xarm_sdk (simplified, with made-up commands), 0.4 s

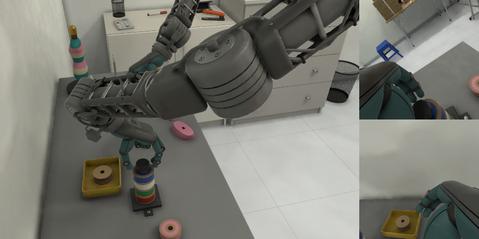R 364 -155 201, 16 63 -76, 97 -24 0, 68, tips 15 5 125, 24 88 125, 6 88 125, -10 40 66. L 417 48 135, 1 0 -100, 100 -4 1, 47, tips 14 -16 124, 24 -78 125, 6 -78 126, -10 -41 60. Base. Camera 517 650 702, -26 -77 -58, -95 31 0
right.set_servo_cartesian([363.9, -154.5, 200.7, -179.9, -40.2, 75.9])
right.set_gripper_position(604)
right.move_thumb(14.6, 5.1, 124.5)
right.move_index(23.8, 88.2, 125.4)
right.move_middle(6.2, 88.3, 125.3)
right.move_ring(-10.2, 40.0, 66.0)
left.set_servo_cartesian([416.6, 47.6, 135.4, 179.5, -0.1, 87.8])
left.set_gripper_position(414)
left.move_thumb(14.4, -15.9, 124.2)
left.move_index(23.6, -77.7, 125.3)
left.move_middle(5.8, -77.6, 125.5)
left.move_ring(-9.9, -41.3, 60.0)
base.move(0.0, 0.0, 0.0)

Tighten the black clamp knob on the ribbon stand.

right.set_servo_cartesian([363.7, -154.7, 200.7, -179.9, -40.2, 75.9])
right.set_gripper_position(605)
right.move_thumb(14.7, 4.6, 124.5)
right.move_index(23.8, 88.9, 125.4)
right.move_middle(6.1, 89.2, 125.3)
right.move_ring(-10.3, 40.0, 65.5)
left.set_servo_cartesian([414.3, 46.2, 135.9, 179.8, 0.4, 139.8])
left.set_gripper_position(410)
left.move_thumb(14.9, -15.7, 124.1)
left.move_index(23.7, -77.3, 125.3)
left.move_middle(5.7, -77.7, 125.4)
left.move_ring(-9.9, -40.0, 66.0)
base.move(-0.1, 0.0, 0.0)
